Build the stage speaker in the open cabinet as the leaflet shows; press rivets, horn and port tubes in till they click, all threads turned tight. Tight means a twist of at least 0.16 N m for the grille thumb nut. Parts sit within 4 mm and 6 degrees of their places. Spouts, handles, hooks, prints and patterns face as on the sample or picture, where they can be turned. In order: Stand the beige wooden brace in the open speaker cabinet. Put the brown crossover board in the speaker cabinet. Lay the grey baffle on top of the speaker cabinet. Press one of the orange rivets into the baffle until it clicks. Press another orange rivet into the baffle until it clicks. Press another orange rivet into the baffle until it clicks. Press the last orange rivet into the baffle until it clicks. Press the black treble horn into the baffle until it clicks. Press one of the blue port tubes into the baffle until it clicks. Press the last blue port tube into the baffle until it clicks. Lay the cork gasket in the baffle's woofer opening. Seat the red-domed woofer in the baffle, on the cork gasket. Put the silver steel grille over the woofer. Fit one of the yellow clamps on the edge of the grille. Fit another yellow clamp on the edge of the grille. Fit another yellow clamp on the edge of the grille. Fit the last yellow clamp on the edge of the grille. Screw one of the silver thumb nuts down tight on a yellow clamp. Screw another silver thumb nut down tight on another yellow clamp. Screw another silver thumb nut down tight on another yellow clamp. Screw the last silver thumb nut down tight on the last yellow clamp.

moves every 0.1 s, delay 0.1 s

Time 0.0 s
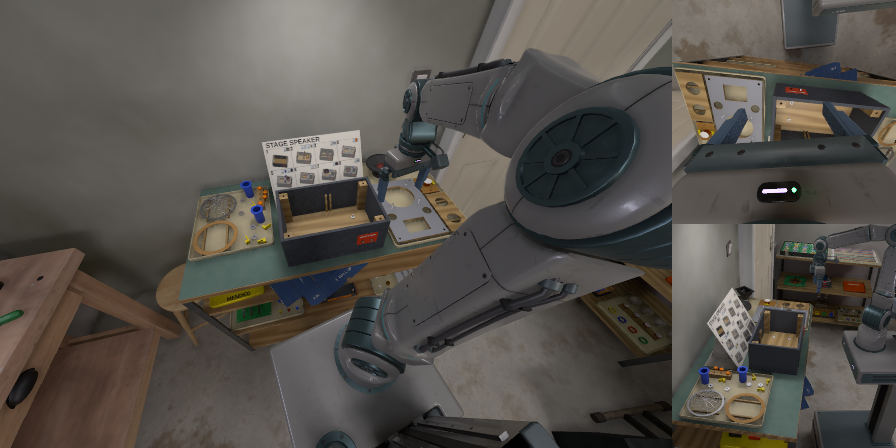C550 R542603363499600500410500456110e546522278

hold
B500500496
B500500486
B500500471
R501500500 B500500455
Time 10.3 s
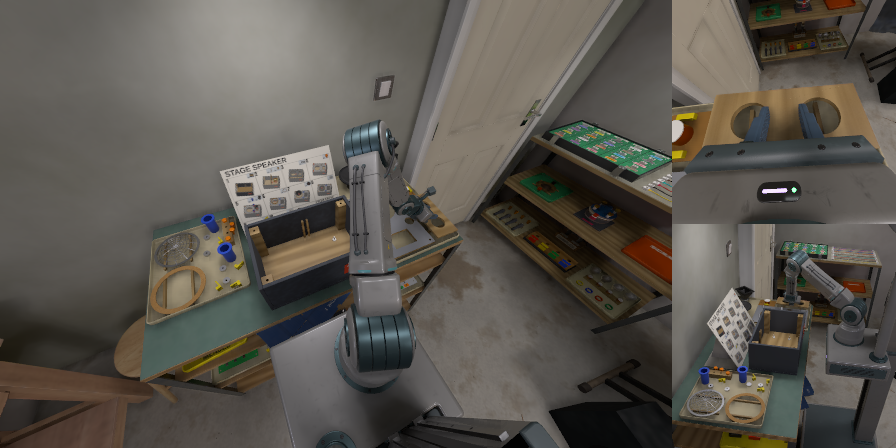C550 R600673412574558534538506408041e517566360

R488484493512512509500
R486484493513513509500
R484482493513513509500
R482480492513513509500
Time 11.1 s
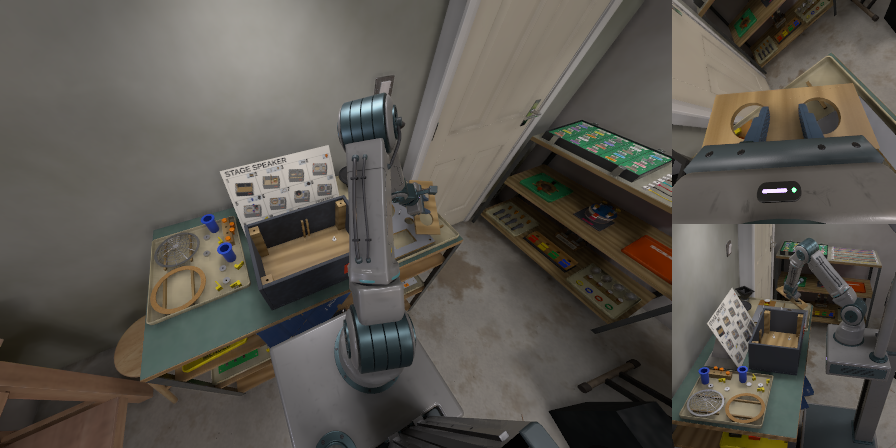C550 R587657406569565531498545411041e514547345

R474474490512513509500
R473475490512513509500
R472474490513513510500
R471474489513513510500
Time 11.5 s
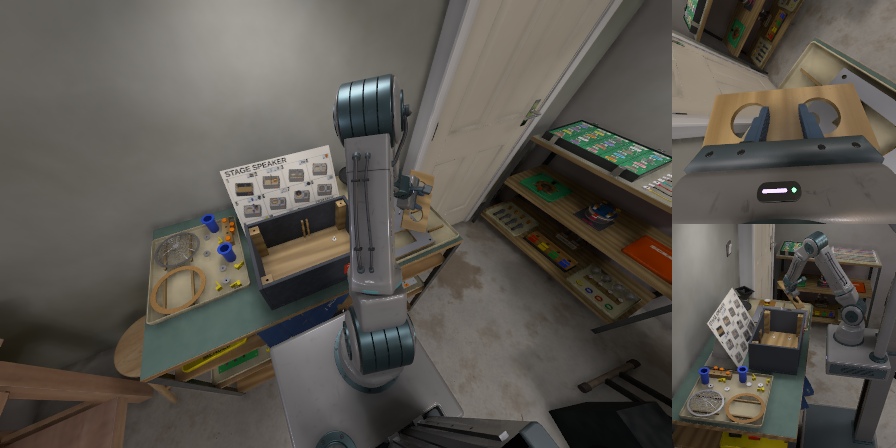C550 R576647402566569530475557422041e513537333

R470473489512513509500
R468473489512514509500
R467474488512514509500
R466475488512514510500
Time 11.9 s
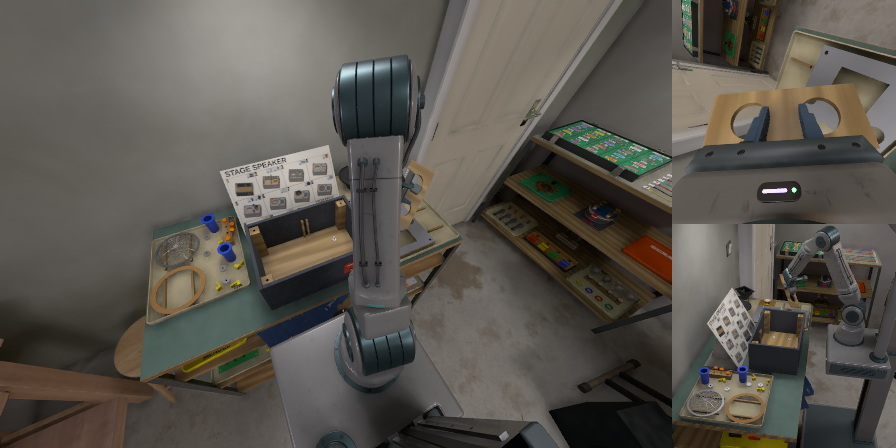C550 R563636397562573530453565440041e513528319

R466475488511514510500
R465476488511514509500
R464477487511513509500
R464478487512514509500
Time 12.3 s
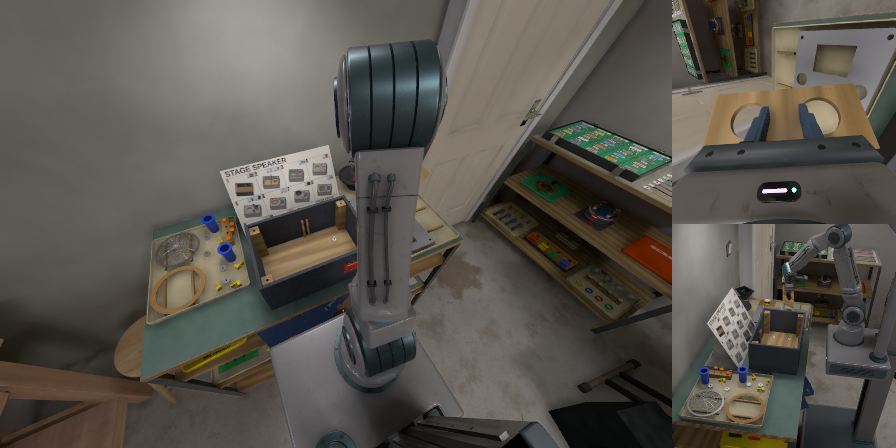C550 R549626392558576530435565461041e514523305

R463479487512514510500
R463481487511514510500
R462483486511514510500
R462486486511514510500
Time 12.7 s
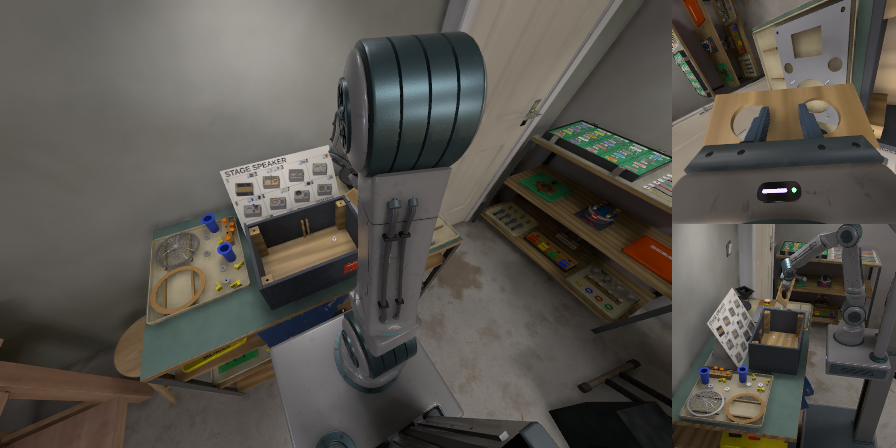C550 R534617386553579532421559486041e515521295

R461488486511514510500
R461491486511514510500
R461494485511514510500
R461498485511514510500
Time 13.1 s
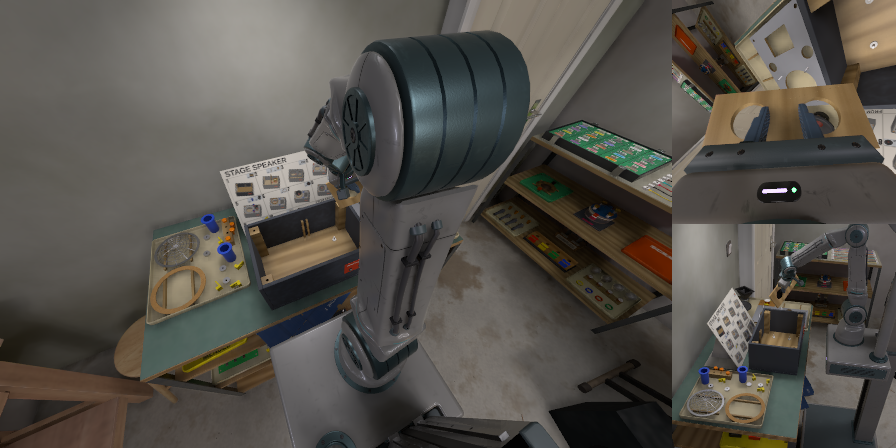C550 R518613380548581535413547511041e516520288

R461500485510514510500
R461505485510514510500
R462509485511514510500
R462514484511514510500
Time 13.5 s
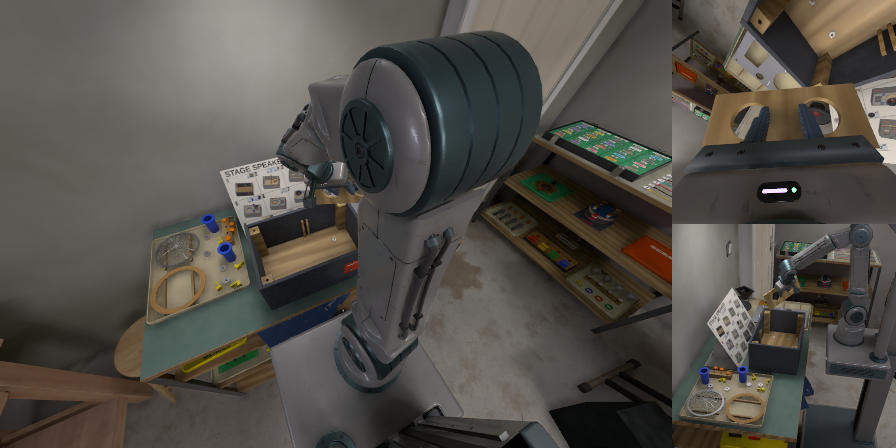C550 R502614373544582537412531535041e515520287

R463518484511514511500
R464525484510514511500
R466529485510513510500
R471533487508511508500
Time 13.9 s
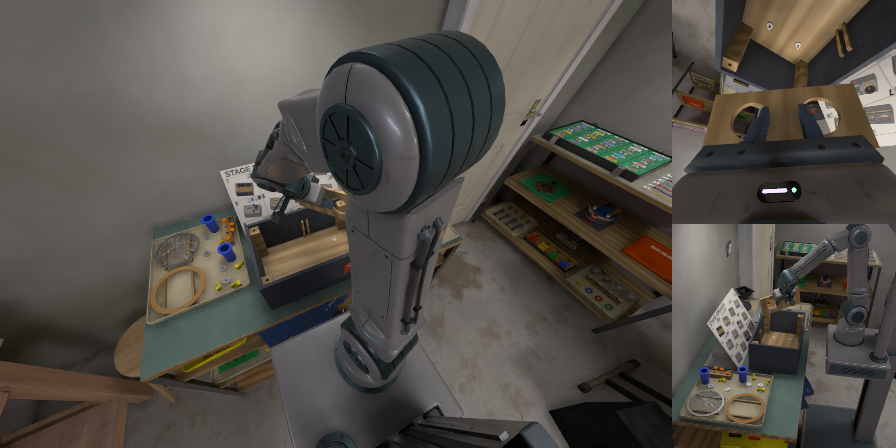C550 R487622366539582541418512555041e509521291

R478535490507508507500
R487536493504505504500
R494535496502503502500
R498532499
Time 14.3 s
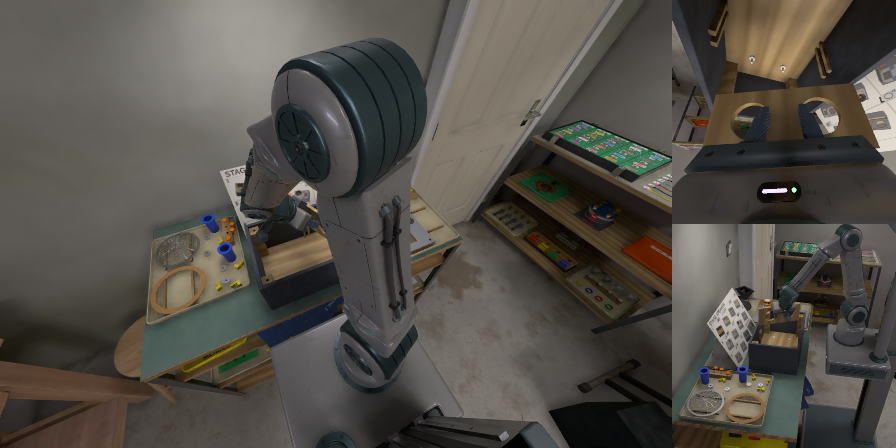C550 R479637362538582544423501564041e499524298

R500527500500500501500
R500516500
hold
hold
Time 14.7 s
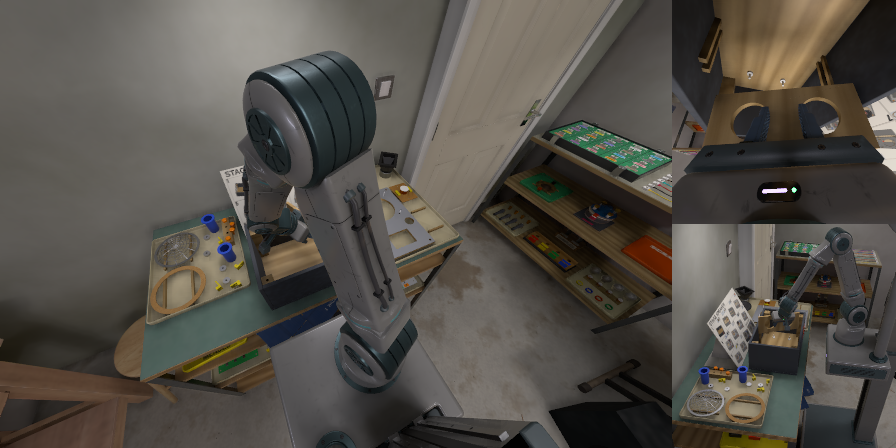C550 R479646362537582544424500565041e495526302

R501499500
hold
hold
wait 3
R501503500
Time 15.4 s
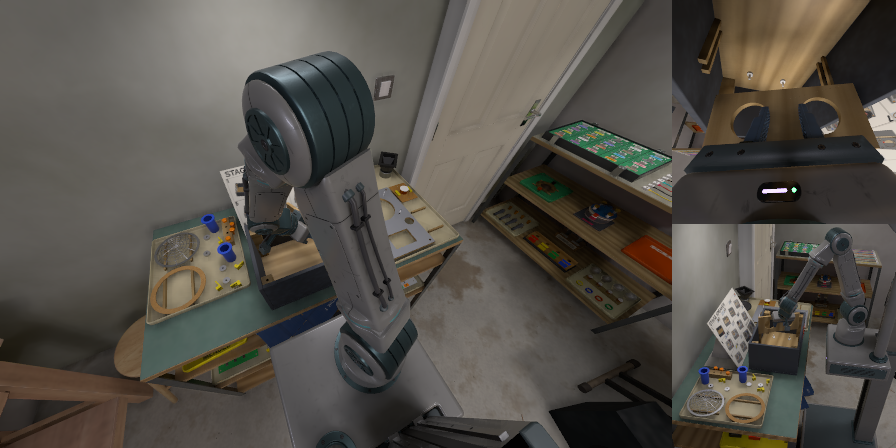C550 R479646362537582544424500565041e495526302

R501506500
R500505500
hold
hold
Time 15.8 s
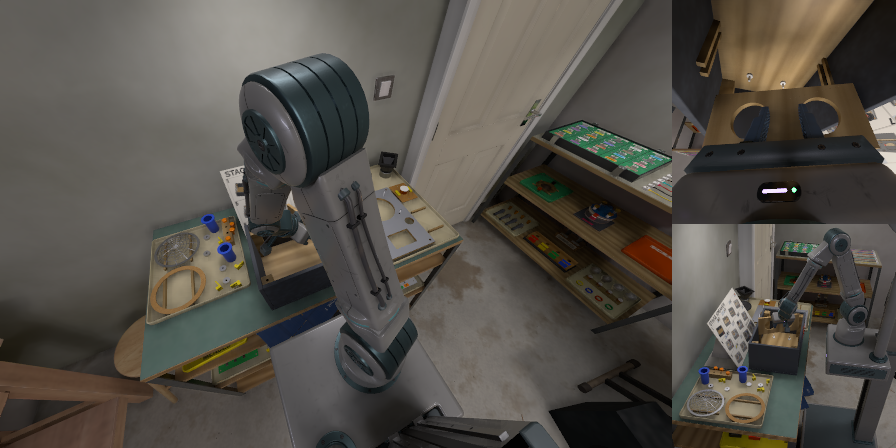C550 R479648362537582544424500565041e494526303

hold
hold
R500500499500508500500
R501501499500516500500
R500501499500520500500
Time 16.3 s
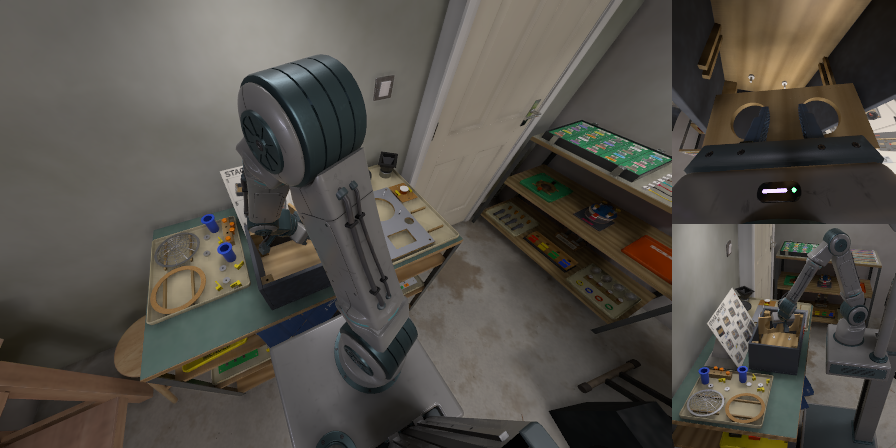C550 R479648362541582540431500572041e492527305

R500500499500520500500
R500500498501520500500
R500501499501519500500
R500502499500513500500
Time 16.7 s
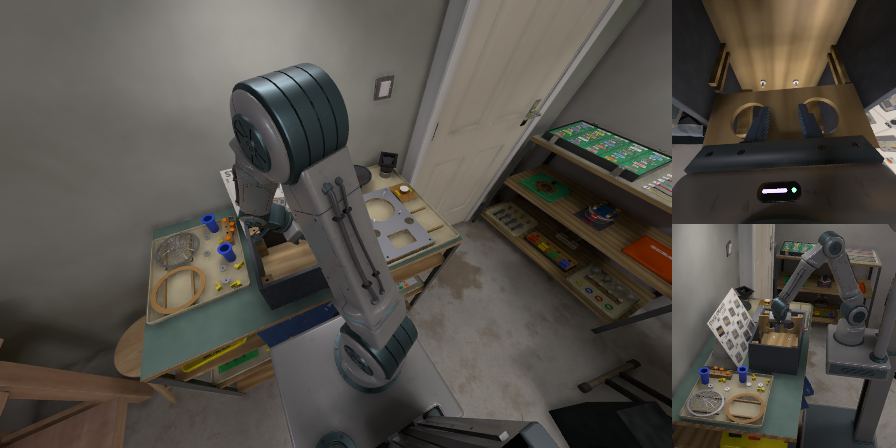C550 R479648361550582527453500589041e488530308

R500503500
R501504500
R500504500
hold
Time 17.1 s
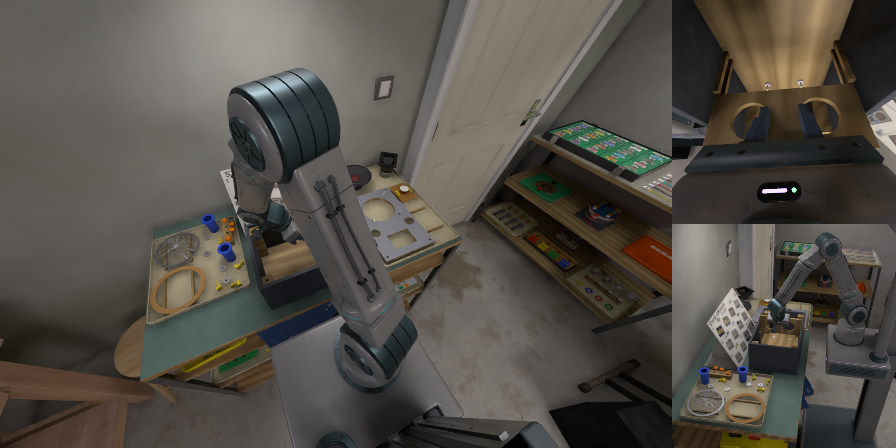C550 R479650361552582524458500591041e487531310

R500502500
R500503500
R500504499
R500508499
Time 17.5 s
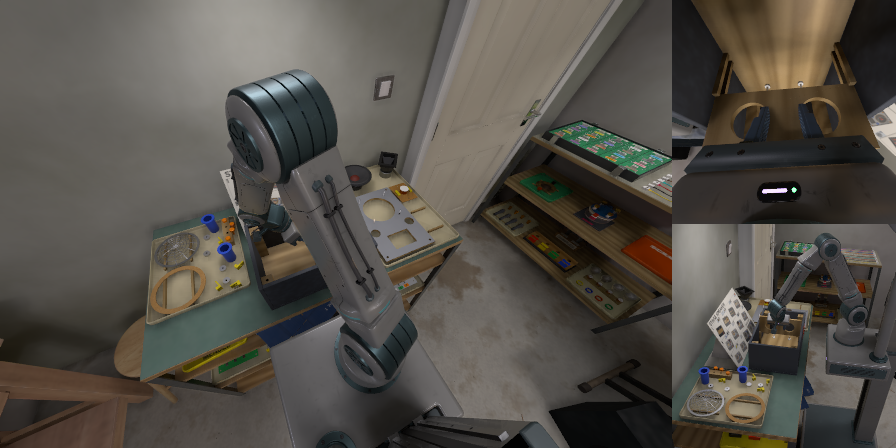C550 R479651361552582524458500591041e486532310

R500512500
R500520501
R500526501
R501530500
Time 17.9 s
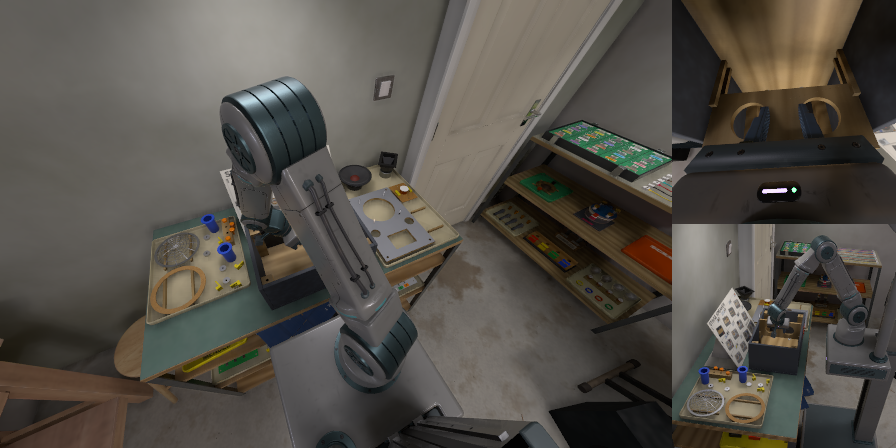C550 R479659361552582524458500591041e481536314

R500531499
R500529499
R500526500
R500520500e489513510
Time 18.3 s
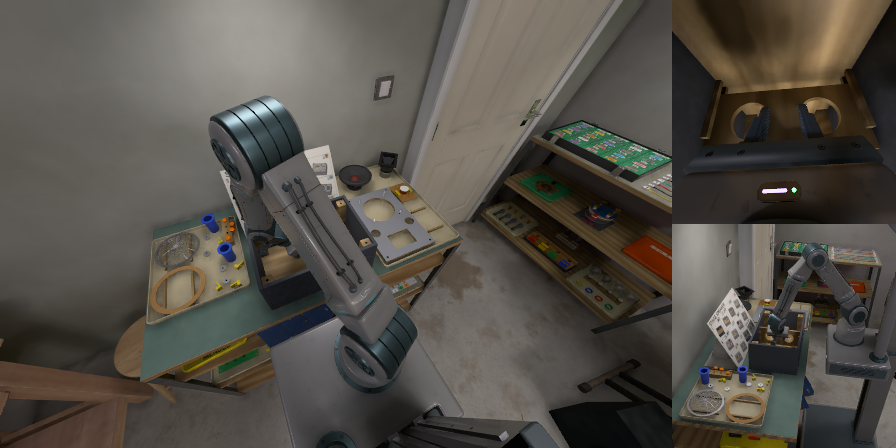C550 R479671361552582524458500591041e474543319

R500514500e493510508
R500507500e496505504
Re498502501
hold
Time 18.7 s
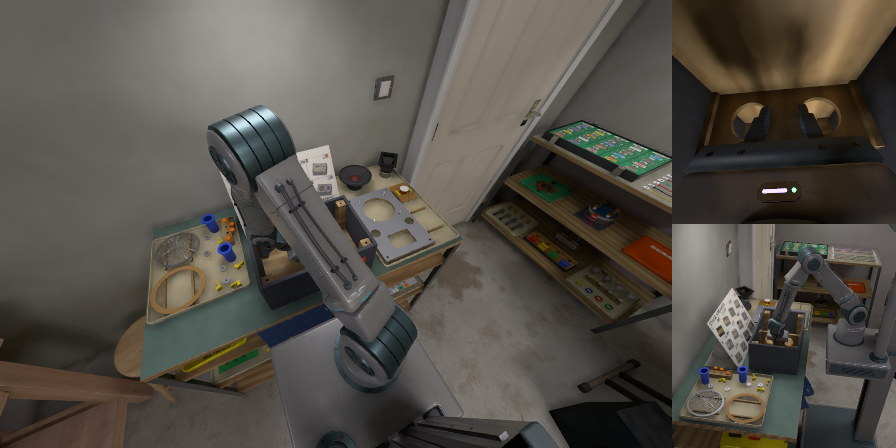C550 R479674361552582524458500591041e471545321

hold
R501501500500499500515
hold
hold
hold
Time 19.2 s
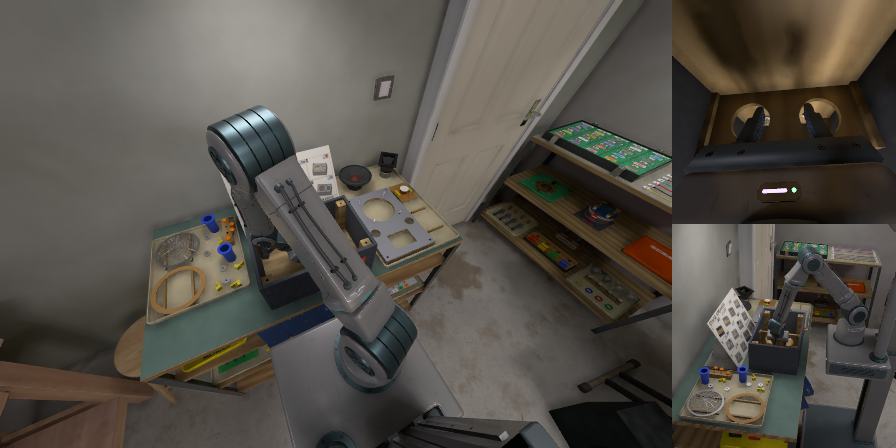C550 R479675361551582524458500591056e471545321

R499498500
R497496499
R495489498
R494480497
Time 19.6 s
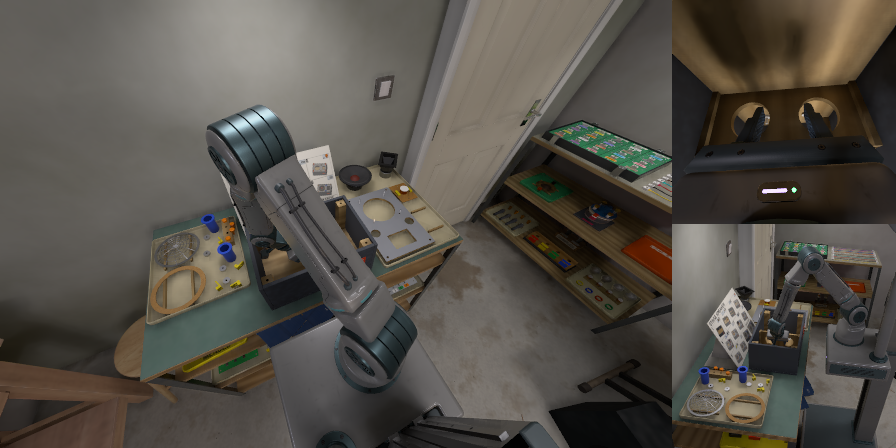C550 R478673360552582524457500590056e472544320

R495468498
R496458498
R498451499
R499448499
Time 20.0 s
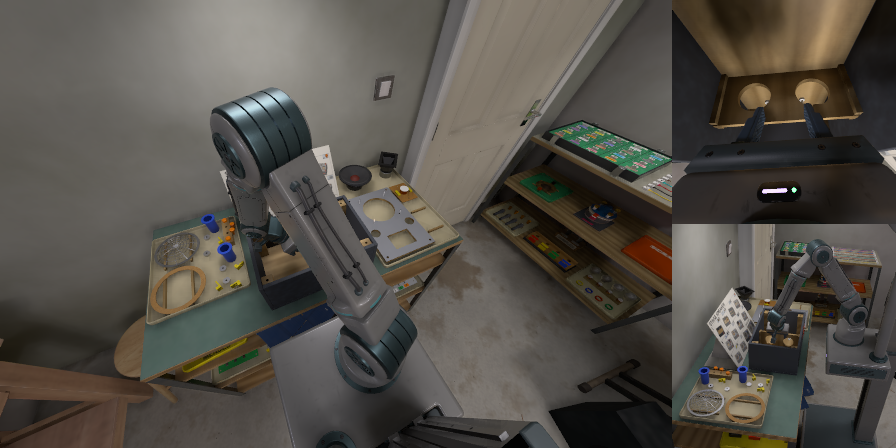C550 R477657360551582525457500590056e481535313

R503451503500501500500
R508458507
R517469515
R527481523
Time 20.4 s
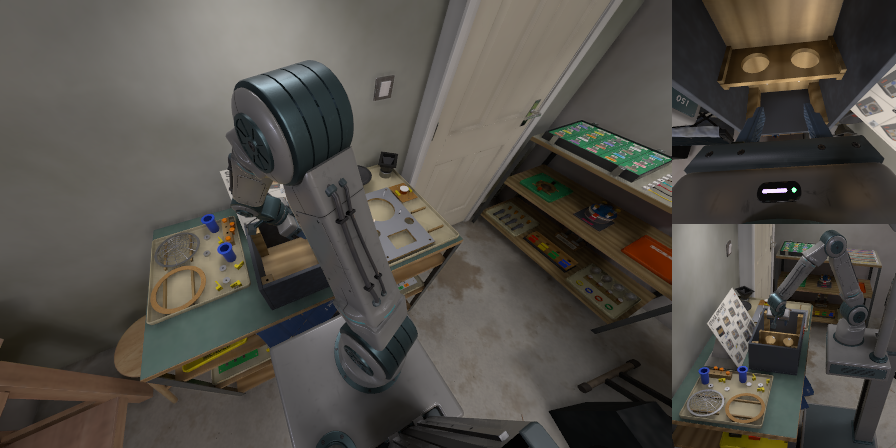C550 R480639363551583524458500591056e493527305

R536490531500501501500
R541497536
R544501539499500502500
R544505539499500502500
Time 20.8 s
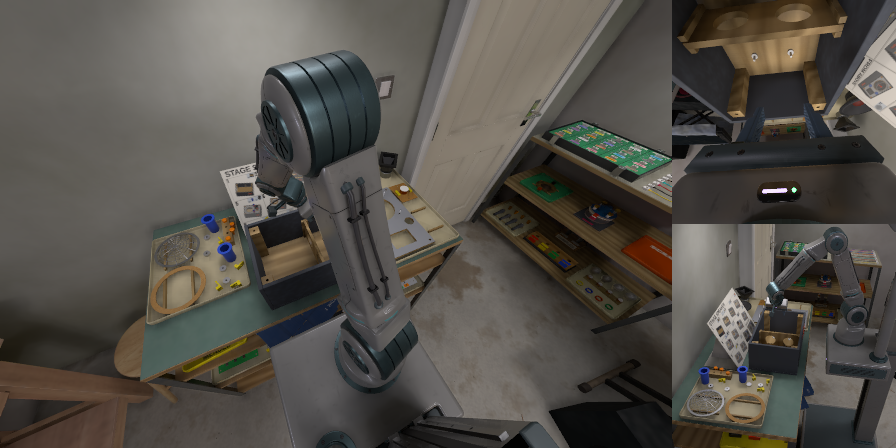C550 R495637377550584523458500591056e498527309

R543506539499500503500e513506522
R543508539499500503500
R544509539499500503500
R543511539499500503500
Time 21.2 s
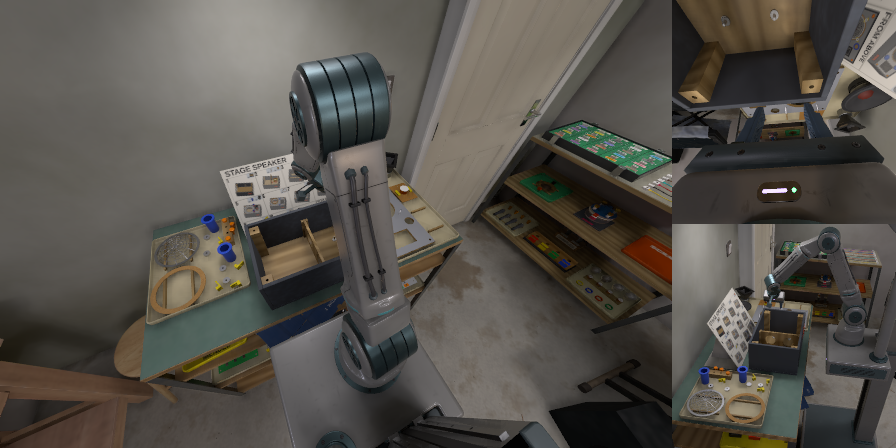C550 R513640393546586521459500591056e503530318

R542512539499500503500
R543513539498500504500
R542514538498499504500
R542515538499499504500
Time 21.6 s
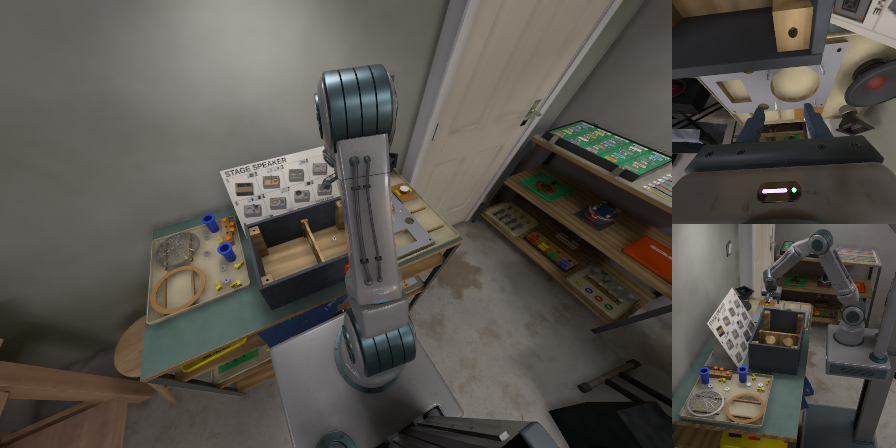C550 R530646409542589519459500591056e509536331

R541516538499500504500
R541517538498500505500e532525533
R541519537498500505500e535527532
R542520537498499505500e536531530
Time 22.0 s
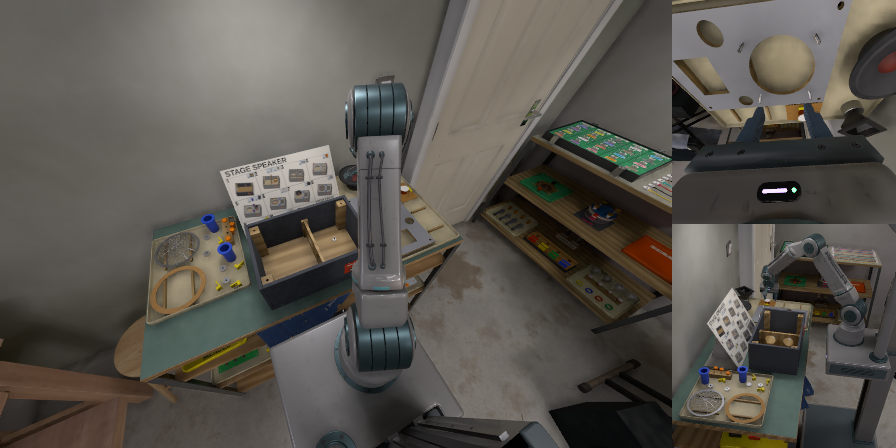C550 R547653425536592516459500591056e521546345

R540520537498499505500e535535529
R540521536498500505500e536539527
R540522535498500506500
R540524535498500506500
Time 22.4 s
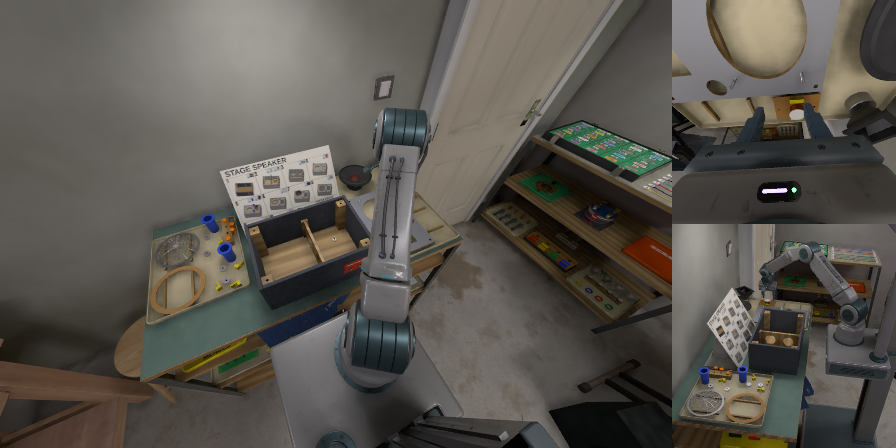C550 R563661440529595513458500591056e535562357

R538524533498499506500
R534523529498499506500
R527518522498500505500
R519512514499500503500
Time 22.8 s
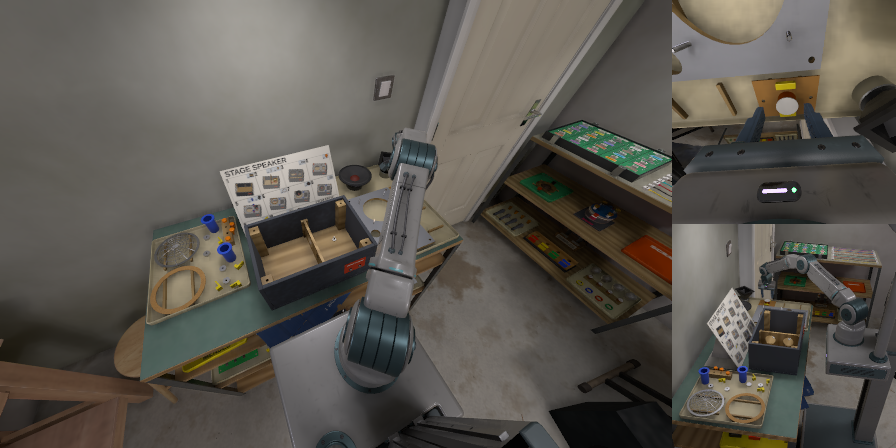C550 R577670452520597509458500591056e547585365

R510506508500500502500
R504502503
R501500501500500500500
hold
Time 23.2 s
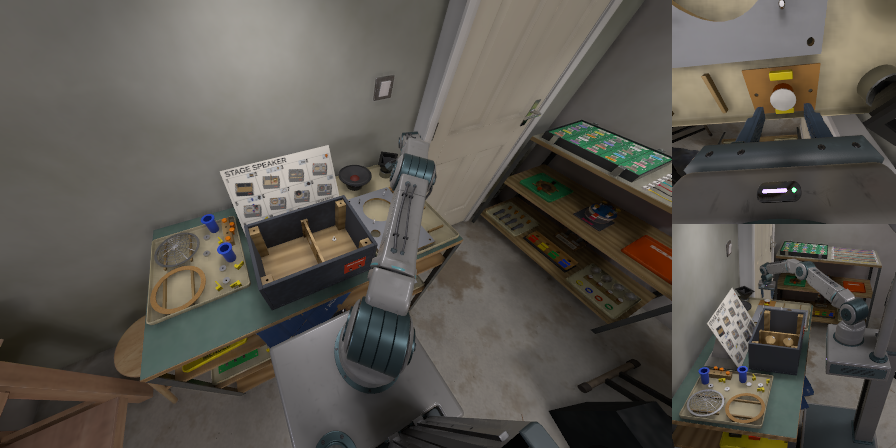C550 R580672454519598509458500591056e549591366

hold
hold
R500505499
R500510499
R500515499
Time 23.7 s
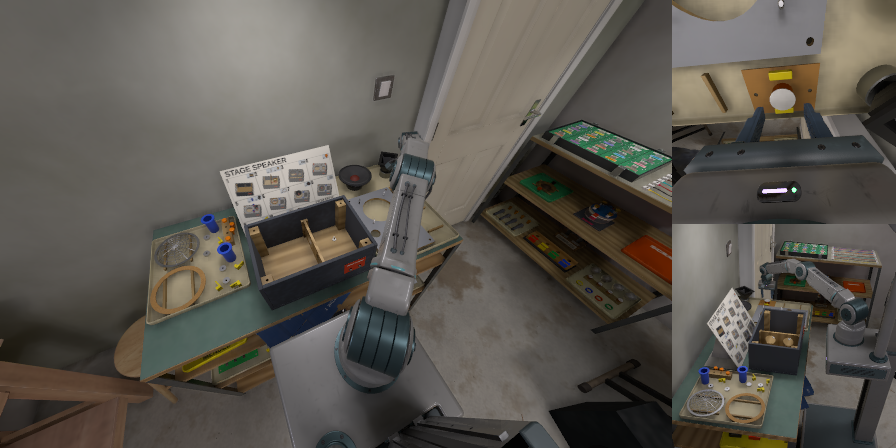C550 R580673454519598509458500591056e549592367

R500515500
R499512500
R499507501
R500503500
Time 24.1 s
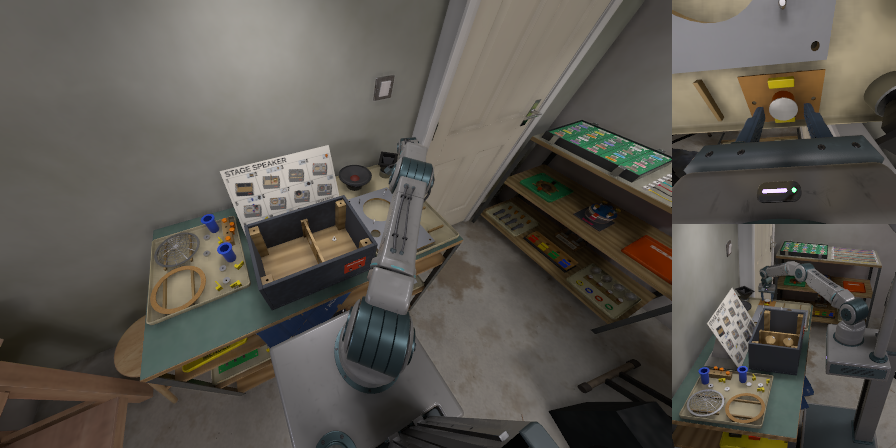C550 R580679454519598509458500591056e549595367

hold
R500500500500500500460
R500500500500500500460
R500500500500500500460
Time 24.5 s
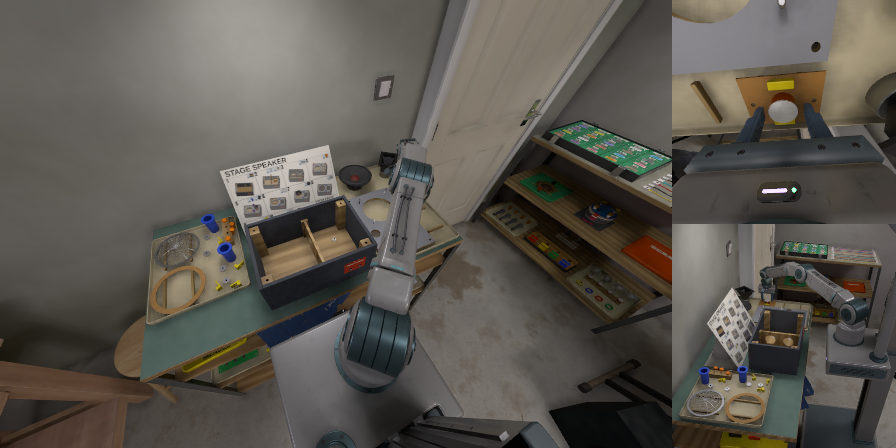C550 R580679454519598509458500591040e549595367

R500500499500500500490
R500500500500500500490
R500500500500500500490
hold
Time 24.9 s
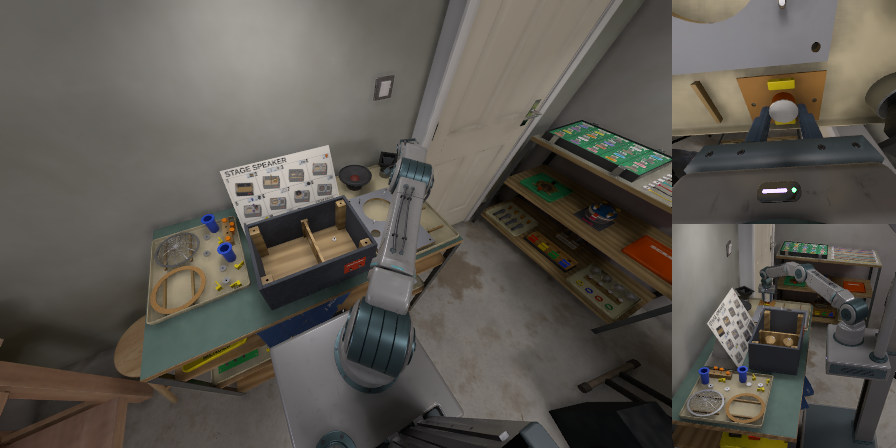C550 R580679454519598509458500591039e549595367

hold
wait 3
R500497500
R499492499
R497484497
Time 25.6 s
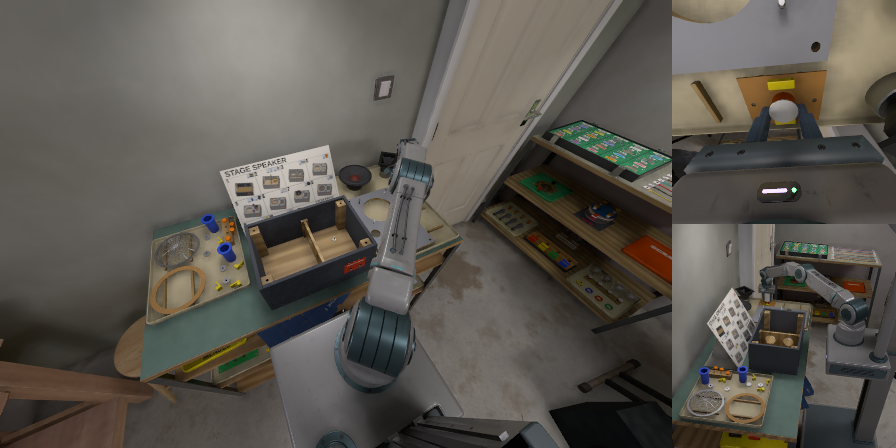C550 R580678454519598509458500591039e549594367

R494476493
R486470485
R479467477500501500500
R471466470
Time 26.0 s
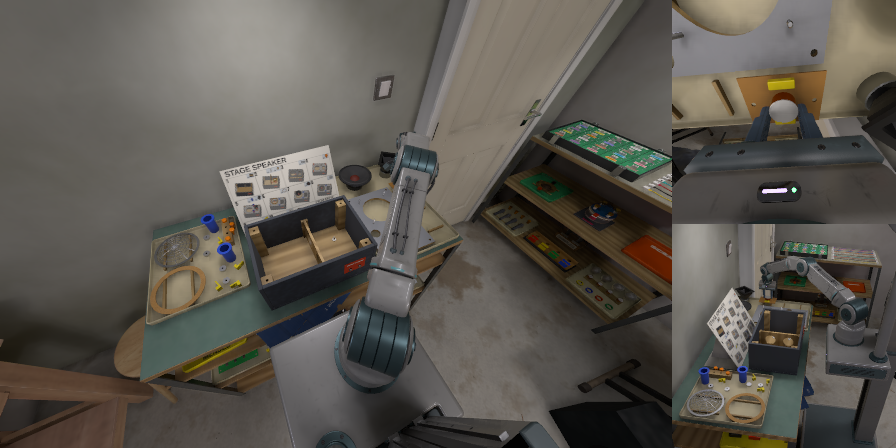C550 R575667448519598509458500591039e546578362

R467468465e487444474
R464469463499500501500e485447471
R463470463e482452471
R461471463e479457470
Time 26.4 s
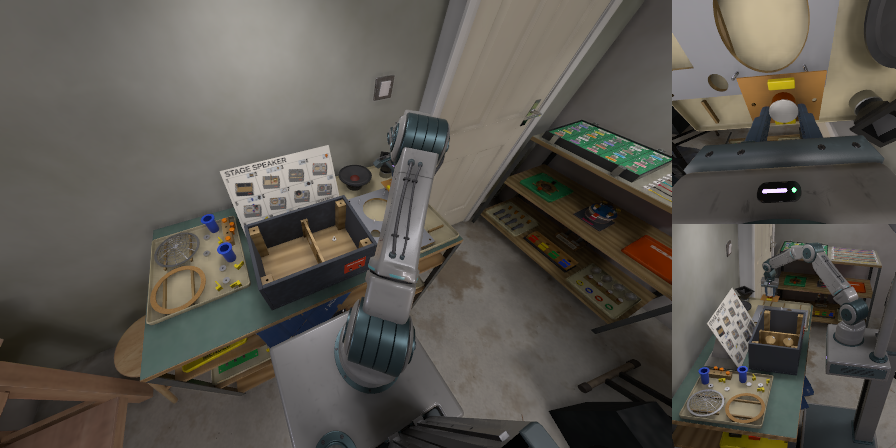C550 R561655434519598509458500591039e539556351

R461473463e479461469
R460474463500501500500e479465468
R460475463
R459477463
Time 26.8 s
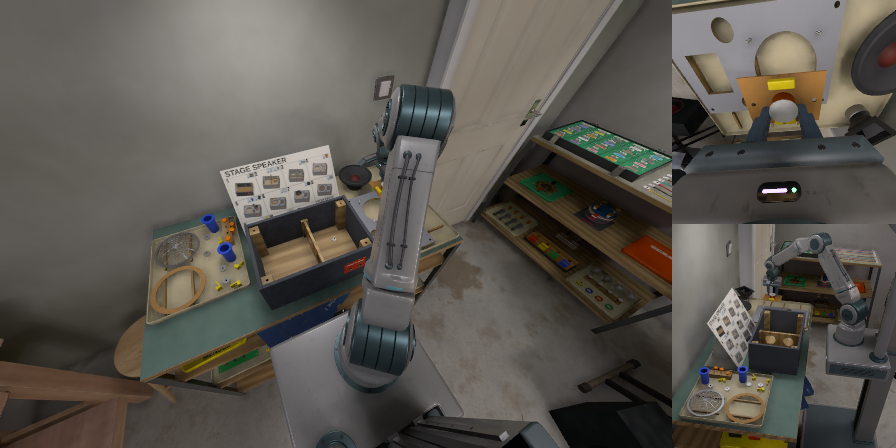C550 R545644418519598509459500591039e531541338

R459478463
R458481463
R457483462
R457487461
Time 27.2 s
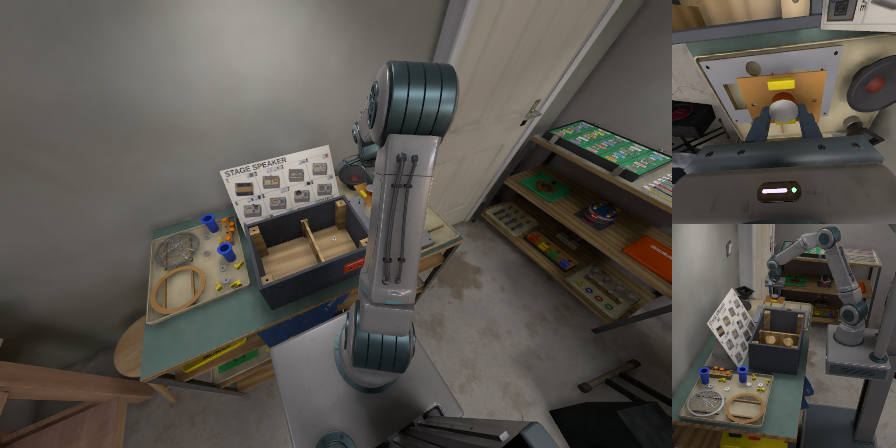C550 R528636402519598509459500591039e523531324

R457491461500500500500
R458498460
R460506461
R465518463
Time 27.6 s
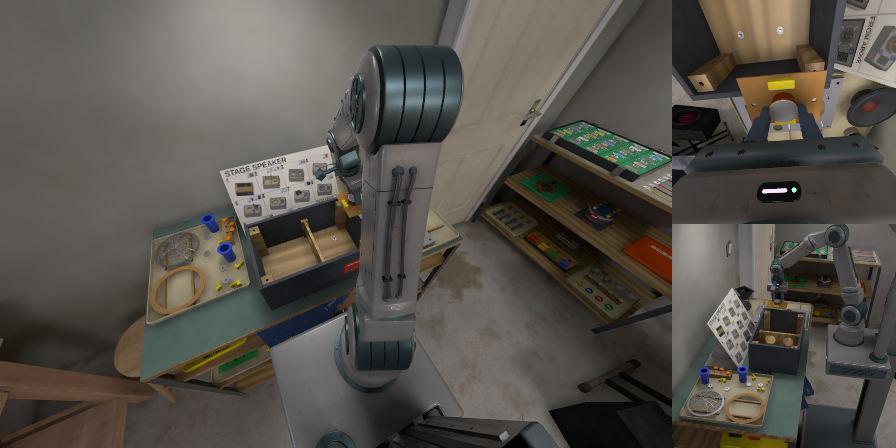C550 R511635386519598509459500591039e517525312

R472529467500499500500
R481540473e493504512
R490548480e493509524
R498551487499500501500e491514532
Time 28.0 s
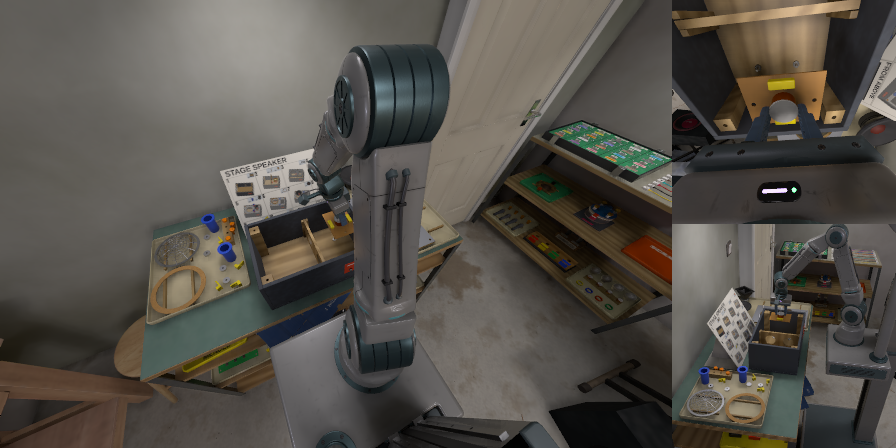C550 R503651374520598510458500591039e514527316

R502550493e488518533
R502543496
R502536498
R501524499
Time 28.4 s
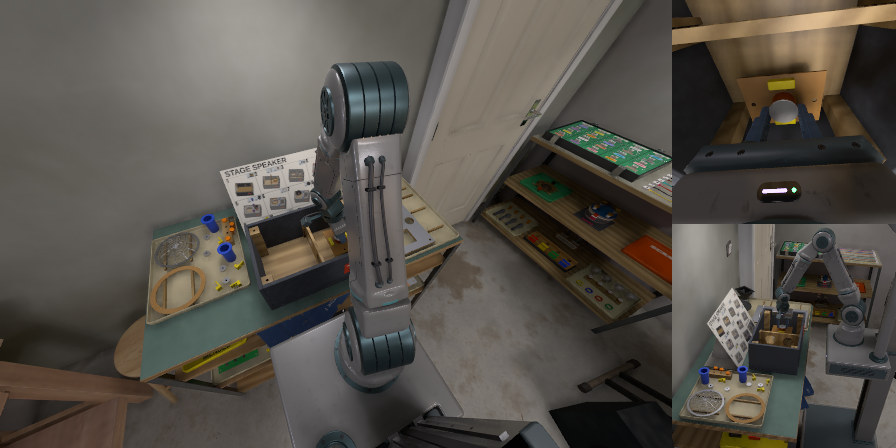C550 R504669372519598509458500591039e508534328

R501515500
R500507500
R500502500
hold
